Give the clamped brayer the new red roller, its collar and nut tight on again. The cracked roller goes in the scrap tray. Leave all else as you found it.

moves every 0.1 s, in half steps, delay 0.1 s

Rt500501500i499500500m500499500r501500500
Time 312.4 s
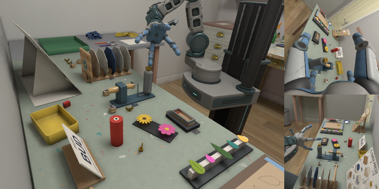C528 R517552452504533406405473487160t500407658i593500658m500593658r407500658e562498532

R498500498504504494500t500512500i488500500m500488500r512500500
R496498496511508485500
R495498492522514475500t500511499i489500499m500489499r511500499
R491498487528520466500t500511499i490500499m500490499r510500499
R489498485533526462500t500512500i489500500m500489500r511500500
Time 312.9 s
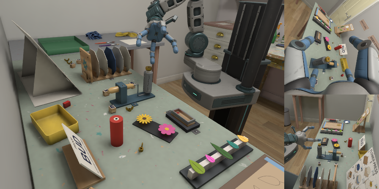C528 R516552451502543410401487492140t500421657i580500658m500580658r420500658e565497531

R489498485535530460500t500512500i488500500m500488500r512500500
R489498485535534462500t500513500i488500500m500488500r512500500
R489498485532538466500t500512500i488500500m500488500r512500500
R489498485532540468500t500512500i488500500m500488500r512500500
R489498485532542470500t500512500i488500500m500488500r512500500
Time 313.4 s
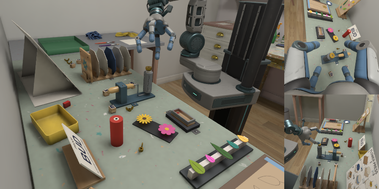C528 R513552447496571430406522528098t500443657i560500658m500560658r440500658e570495529

R489498483530544472500t500512500i488500500m500488500r512500500
R489498483530546474500t500506500i488500500m500488500r512500500
R489498483530548478500t500505500i490500500m500490500r510500500
R489500483529550482500t500504500i495500500m500495500r505500500
R489500485527552484500i496500499m500496499r504500499
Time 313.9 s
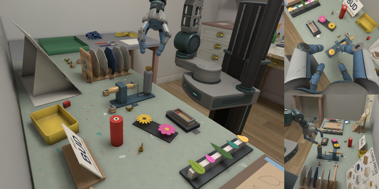C528 R509552443489589455434527570071t500455657i545500658m500545658r455500658e564495524

R487500485527554488500t500509498i486500497m500486497r514500497
R487500483527552492500t500503499i494500499m500494499r506500499
R489500483525550494500t500498501i502500501m500502501r498500501
R493502487520542497500
R495502490516532499500t500497501
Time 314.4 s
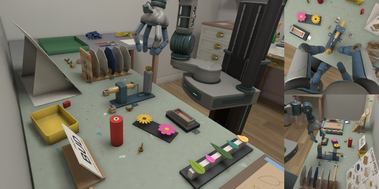C528 R506552440483597482475513596064t500458658i541500657m500541657r459500657e554495513

R496502496510520501500
Ri501500500m500501500
hold
R500502500
hold
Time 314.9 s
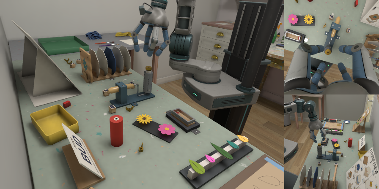C528 R506553440482598488484509598067t500457658i543500658m500543658r457500658e552495508

hold
hold
hold
R500506498502508494500t500506500i495500500m500495500r505500500
R500512496505516488500
R501516492507518486500t500506500i495500500m500495500r506500500
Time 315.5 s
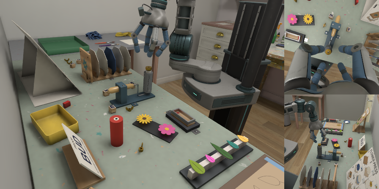C528 R506554439485598491490508599060t500461658i540500658m500540658r461500658e551496506

R502516494507520484500t500505500i495500500m500495500r506500500
R504516494505522484500t500504499i495500499m500495499r505500499
R502518494507520484500t500510497i486500496m500486496r514500496
R502524494507516486500t500501500i498500500m500498500r501500500
R502532496505514490500t500498501
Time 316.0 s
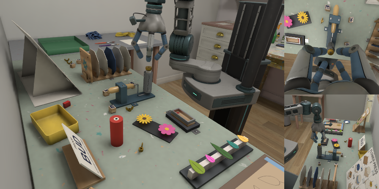C528 R507559438498600499508501600040t500470656i529500656m500529656r472500656e547497499

R502538500
R500540500
R500538500
R500532502e502514498
R500518500
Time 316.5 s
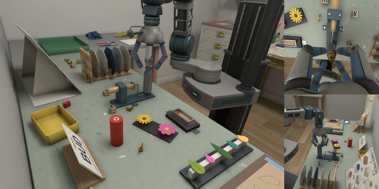C528 R507569438500600500512500599048t500466658i533500657m500533657r467500657e546499499

hold
hold
hold
hold
hold
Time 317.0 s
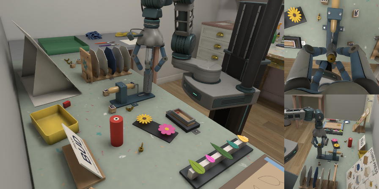C528 R508570438500600500512500599048t500466658i533500657m500533657r467500657e546499499

hold
Rt500505500i495500500m500495500r505500500
hold
Rt500505500i495500500m500495500r505500500
Rt500505500i495500500m500495500r505500500
Rt500505500i495500500m500495500r505500500
Rt500505500i495500500m500495500r505500500
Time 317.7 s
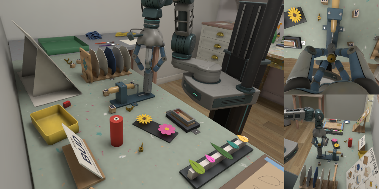C528 R508570438500600500512500599034t500474658i527500657m500527657r473500657e546499499

Rt500505500i495500500m500495500r505500500
Rt500505500i495500500m500495500r505500500
Rt500505500i495500500m500495500r505500500
Rt500500499i498500500m500499500r500500499
Rt500511494i484500492m500484492r516500492
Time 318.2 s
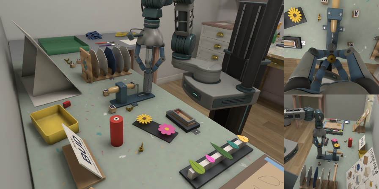C528 R508570438500600500512500599024t500479658i521500658m500521658r478500658e546499499

Rt500522487i469500480m500469480r531500480
Rt500529482i460500470m500460470r541500470
Rr540500471
R500498502500492500500t500527483
R500498502500478500500
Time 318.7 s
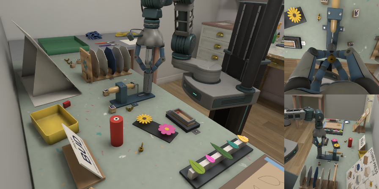C528 R508570438500600500510500600019t500481656i519500657m500519657r480500657e546499499

R500498500500450500500
R500498502500412500500
R500498502500386500500
R500498502500380500500
R500498502500380500500
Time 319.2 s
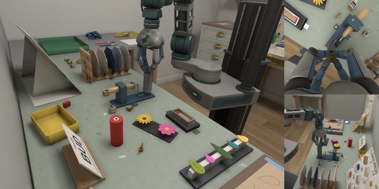C528 R508570438500600500436500577019t500481656i519500657m500519657r481500657e546499499

R500498502500378500500
R500498502500378500500
R500498502502380500500
R500498502502380500500
R500498502500380500500
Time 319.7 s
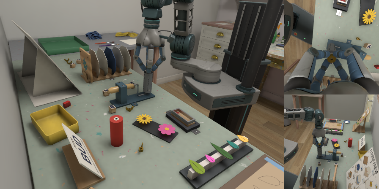C528 R508570438500600500403500476019t500481656i519500657m500519657r481500657e546498499

R500498502500380500500
R500498502500380500500
R500498502502380500500e502504498
R500498502500378500500
R500498502500378500500
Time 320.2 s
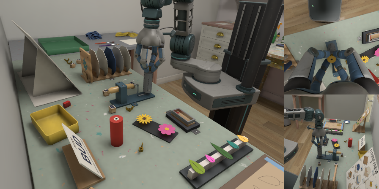C528 R508570438500600500468500405019t500481656i519500657m500519657r481500657e546498499

R500498500500380500500
R500498500500380500500
R500498500500380500500
R500498500500380502500
R500498500500380502500
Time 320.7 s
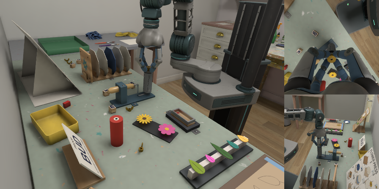C528 R508570438501600500579499438019t500481656i519500657m500519657r481500657e545498499

R500498500500380502500
R500498500500378500500t500526484
R500498500500404500500
R500498500500454500500
R500498500500488502500
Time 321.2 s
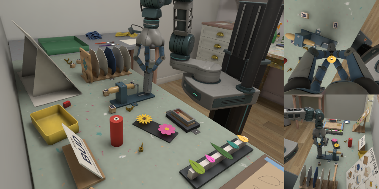C528 R508570438500600500598500520019t500481656i519500657m500519657r481500657e545498499

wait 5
R500496500
hold
hold
Rt500514493i478500487m500478487r522500488
R500496500500502500500t500499500i499500500m500499500r499500500
Rt500498500i502500500m500502500r498500500
R500498500500504500500t500496500i504500500m500504500r496500500
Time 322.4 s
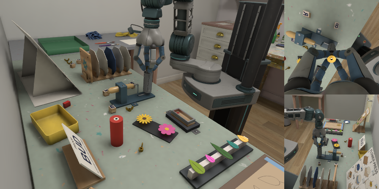C528 R508570438500600500598500520023t500479657i520500657m500521657r479500657e546498499

R500498500500512500500
R500500500500526500500
R500500500500562500500t500499500i502500500m500502500e500506502
R500500500500598500500t500498500i502500500m500502500r498500500
R500500502500616500500i502500500
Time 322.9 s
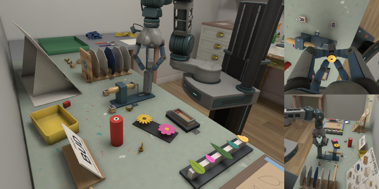C528 R508570438500600500599500486030t500476657i524500657m500525657r476500657e546498499

R500500500500622500500i502500500
R500500500500622500500t500499500
R500500500500620500500t500499500
R500500500500620498500t500500501
R500500500500622498500
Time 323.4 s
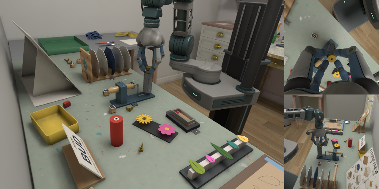C528 R508569438500600500531500405033t500474657i526500657m500526657r474500657e546498499

R500500500500622500500
R502500500500622500500
R500498500500620500500
R498498500500620500500
R500500500500622500500
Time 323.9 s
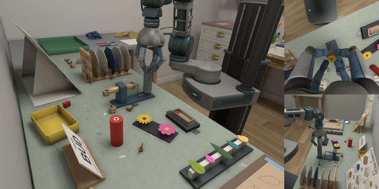C528 R508569438500600500428500431033t500474658i526500657m500526657r474500657e546498499

R500500500500622500500
R500500502500622500500
R500500500500620500500
R500500500500620500500
R500500500500622500500
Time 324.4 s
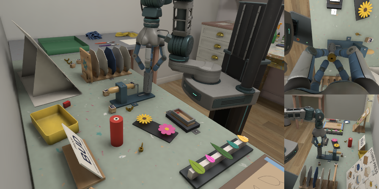C528 R508569438500600500406500535033t500474658i526500657m500526657r474500657e546497498

R500498500500622500500
R500498500500620502500e498510506
R500500500500620502500
R504500502500614500500
R500500498500572500500
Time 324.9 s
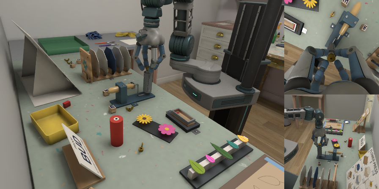C528 R508569438499600500490500600033t500474658i526500657m500526657r474500657e546498499

R500500500500526500500
hold
hold
hold
hold
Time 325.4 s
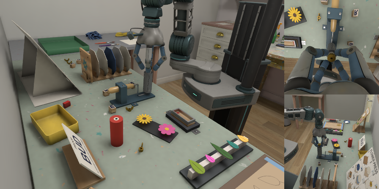C528 R508569438500600500512500599033t500474658i526500657m500526657r474500657e546498499

Rt500505500i496500500m500496500r504500500
R500500500500496500500
R500500500500488500500t500506499i496500500m500496500r504500500
R500500500500474500500t500501499i496500500m500496500r504500500
R500500500500436500500i496500500m500496500r504500500
R500500500500400500500t500501500i499500500m500499500r501500500
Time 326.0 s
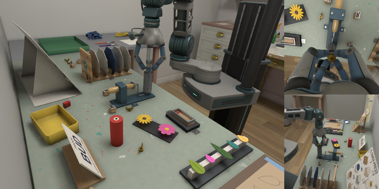C528 R508569438500600500496500600024t500478657i522500658m500521657r478500657e546498499

R500500500500382500500t500508497i491500496m500492496r508500496
R500500500500380500500t500513494i482500491m500483491r517500491
R500500500500380500500t500516492i477500487m500477487r523500487
R500500500500378500500
R500498500500378500500
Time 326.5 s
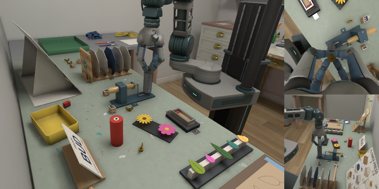C528 R508569438500600500410500544020t500480657i520500657m500520657r481500656e546498499

R500498500500378500500r521500488
R500498500500378500500
R500498500502378500500
R500498500502380500500
R500498500500380500500
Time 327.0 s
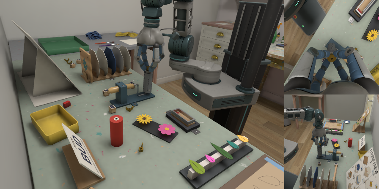C528 R508569438500600500422500437020t500480657i520500657m500520657r481500656e546498499

R500498502500378500500
R500498500500378500500
R500498500500380500500
R500498500500380500500
R502498500500378500500
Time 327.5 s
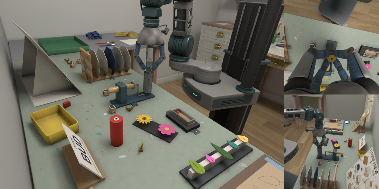C528 R508569438500600499522499402020t500480657i520500657m500520657r481500656e546497499

R500498502500378502500
R500498502500378502500
R500498502502380500500
R500498502502380500500e498508502
R500498502500386500500
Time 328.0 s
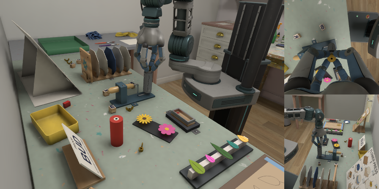C528 R508569438500600501598500478020t500481657i520500657m500520657r481500656e545498498

R500498502498428500500
R500498502500474500500
R500498502
hold
Rt500511495i483500491m500483491r516500491
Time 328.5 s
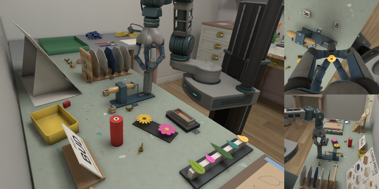C528 R508569438500600500598500521020t500480657i520500657m500520657r480500656e546498499

Rt500504498i494500497m500494497r506500497
R500498502500502500500t500499500i501500500m500501500r499500500
Rt500497500i503500500m500503500r497500500
R500500502500506500500t500496500i504500500m500503500r497500500
R500500500500512500500
R500500500500524500500t500499500m500502500
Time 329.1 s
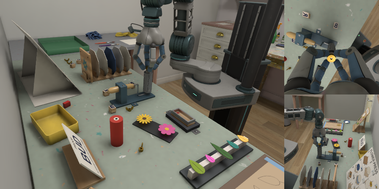C528 R508569438500600500599500516028t500476657i524500657m500523657r476500657e546498499

R500500500500562500500
R500500500500600500500t500499500i501500500m500502500r499500500
R500498498500616500500r499500500
R500498498500620500500r498500500
R500500500500622500500t500499500i501500500
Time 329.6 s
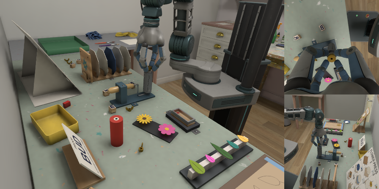C528 R508569438500600500577500436032t500475657i525500657m500525657r475500657e546498499

R500500500500622500500
R500500500500620500500
R500500500500620500500
R500500500500622500500
R500500500500622500500
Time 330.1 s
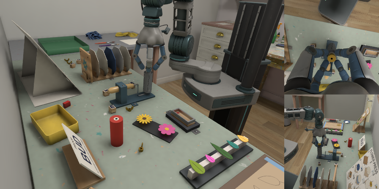C528 R508569438500600500475500403033t500474657i526500657m500526657r474500657e546497499

R500500500500620498500
R500500500498620500500e498506502
R500498500500622500500
R502498502500622500500
R500500498498620500500
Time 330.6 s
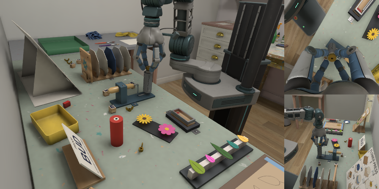C528 R508569438500600500402500480033t500474657i526500657m500526657r474500657e546498499

R500500500498620500500
R500500502500622500500
R498500500500622500500
R500500500500620500500
R500498500500620500500
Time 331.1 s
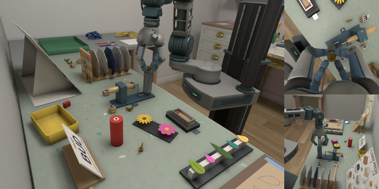C528 R508569438500600500431500572033t500474657i526500657m500526657r474500657e546498499

R500500500500622500500
R500500500500614500500
R500500500500572500500
hold
hold
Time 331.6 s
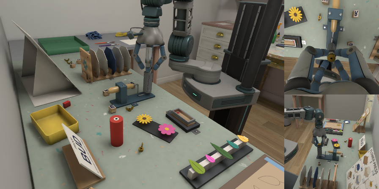C528 R508569438500600500512500599033t500474657i526500657m500526657r474500657e546497499

hold
Rt500504500i496500500m500496500r504500500
R500500500500496500500
R500500500500488500500t500504500i496500500m500496500
R502500500500474500500t500504500i496500500m500496500r504500500
R502498500500438500500t500499500i496500500m500496500
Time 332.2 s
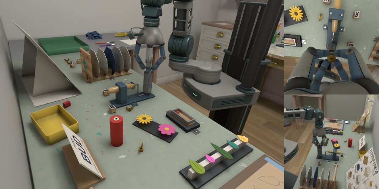C528 R508569438500600500502500600025t500478657i522500657m500522657r478500657e546497499

R500498500500400500500t500501500i499500500m500499500r501500500
R500500500500382500500t500507497i490500495m500491495r508500496
R500500500500378500500t500513494i482500490m500482490r517500491
R500500500500378500500t500515492i477500487m500477487r522500487
R500498500500378500500m500478488r521500488e498508504
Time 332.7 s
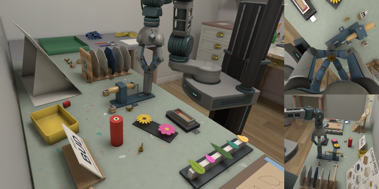C528 R508569438500600500415500553020t500480656i520500656m500519656r480500656e546497499

R500498500500378500500
R502498502500380500500
R500498500500380500500
R500498502500378500500
R500498502500378500500
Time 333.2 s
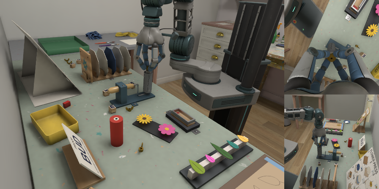C528 R508569438500600499410500457020t500480656i520500656m500519656r481500656e546498499

R502498500502378500500
R502498500502378500500
R500498502500380500500
R500498502500380500500
R502498502500378500500
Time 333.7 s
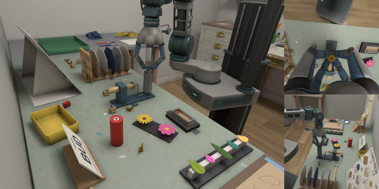C528 R508569438500600499511499401020t500480656i520500656m500520657r481500656e546498499

R502498502502378500500
R500498502502380500500
R500498502500380500500
R500498502500378500500
R500498502500378502500
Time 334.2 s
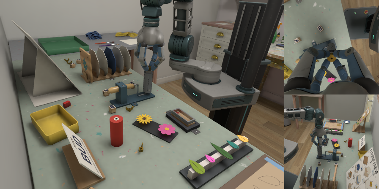C528 R508569438501600500595500467020t500480656i520500656m500519657r480500656e545498499

R500498502500388502500
R500498502500430500500
R500498502500474500500i479501489r521501489
hold
hold
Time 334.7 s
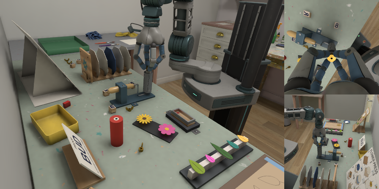C528 R508569438500600500598500521020t500480656i520500656m500519656r480500656e546497499

Rt500510495i484501492m500483491r516501492
Rt500503499i495500498m500494498r506500498
R500498500500504500500t500499500i501500500m500501500r499500500
R500498500500506500500t500497500i503500500m500503500r497500500
R500500502500512500500
R500500500500526500500
R500500500500564500500i501500500m500501500
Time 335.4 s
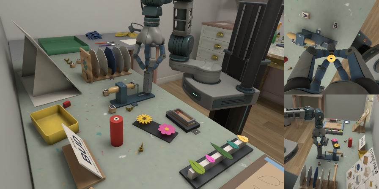C528 R508568438500600500599500511027t500477656i523500657m500522657r477500657e546497499

R500500500500600500500e496508500
R500500500500616500500i501500500m500502500
R500498502500620500500t500499500i502500500m500502500r499500500
R500500498500622500500m500502500r498500500
R500500500500622498500t500498500
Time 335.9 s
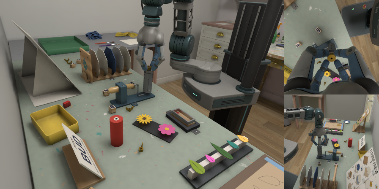C528 R508568438500600500561500420030t500476656i524500657m500525657r476500657e546498499

R500500502500620498500t500498501i501500501
R500500500500620500500i501500501m500501501r499500501
R500500500500622500500
R500498500500622500500i501500500
R500500500500622500500
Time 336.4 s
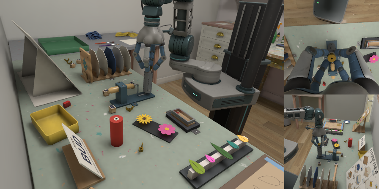C528 R508568438500600500465500406033t500474657i526500658m500526658r474500658e546498499

R500500500500620500500
R500498500500620500500
R500498500500622500500
R500500500500622500500
R500500500498620500500e500506506
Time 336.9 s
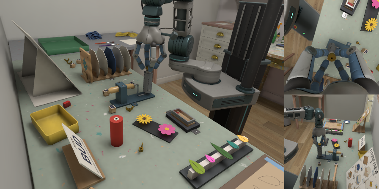C528 R508568438500600500400500503033t500474657i526500658m500526658r474500658e546497499

R500500500498620500500
R502500502500622500500
R500500498500622500500
R500500500500620500500
R500498502500620500500
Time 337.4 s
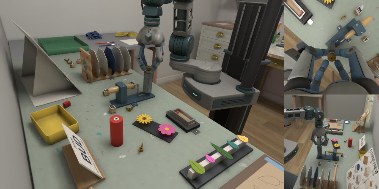C528 R508568438500600500449500586033t500474657i526500658m500526658r474500658e546498499

R500500500500614500500
R500500500500572500500
R500500500500526500500
hold
hold
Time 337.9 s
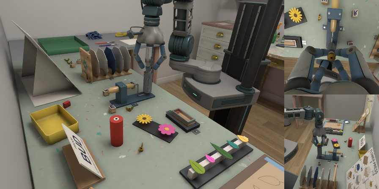C528 R508568438500600500512500599033t500474657i526500658m500526658r474500658e546498499

hold
hold
hold
R500502500
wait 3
Rt500505500i495500500m500494500r506500500
R500500500500496500500
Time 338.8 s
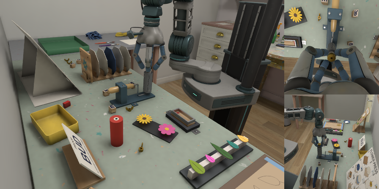C528 R508568438500600500512500599031t500475657i526500658m500525658r475500658e546498499

R500500500500488500500t500505500i495500500m500494500r506500500
R500500500500474500500t500501500i495500500m500494500
R500500502500438500500t500502499i497500499m500496498r504500498
R500500500500400500500t500506497i491500496m500490495r510500495
R500500500500382500500t500510495i486500492m500486492r515500492
